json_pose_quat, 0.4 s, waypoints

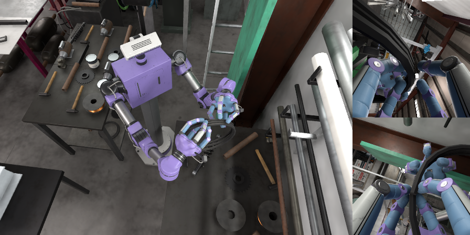R 635 21 1507, -31 93 19, -51 1 -86, 12, tips 0 -13 176, 23 4 176, 2 18 178, -14 -3 177. L 665 108 1492, 65 -73 20, 64 67 37, 40, tips 0 31 179, 29 0 179, 0 -29 179, -29 0 179. Camera 975 -352 2390, -43 27 -86, 55 84 -1
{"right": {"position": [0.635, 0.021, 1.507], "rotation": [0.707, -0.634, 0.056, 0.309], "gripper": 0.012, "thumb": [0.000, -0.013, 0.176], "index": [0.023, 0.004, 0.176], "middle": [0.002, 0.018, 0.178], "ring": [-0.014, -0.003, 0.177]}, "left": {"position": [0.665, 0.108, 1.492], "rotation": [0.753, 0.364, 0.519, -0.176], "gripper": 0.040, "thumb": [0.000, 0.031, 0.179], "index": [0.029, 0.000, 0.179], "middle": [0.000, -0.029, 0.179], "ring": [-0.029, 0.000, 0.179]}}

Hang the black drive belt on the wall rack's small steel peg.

{"right": {"position": [0.635, 0.021, 1.509], "rotation": [0.710, -0.631, 0.053, 0.308], "gripper": 0.000, "thumb": [0.000, 0.002, 0.166], "index": [-0.001, -0.015, 0.161], "middle": [-0.009, -0.013, 0.156], "ring": [0.011, 0.014, 0.158]}, "left": {"position": [0.667, 0.107, 1.492], "rotation": [0.752, 0.362, 0.521, -0.178], "thumb": [0.000, 0.032, 0.179], "index": [0.021, 0.000, 0.179], "middle": [0.000, -0.028, 0.178], "ring": [-0.028, 0.000, 0.178]}}
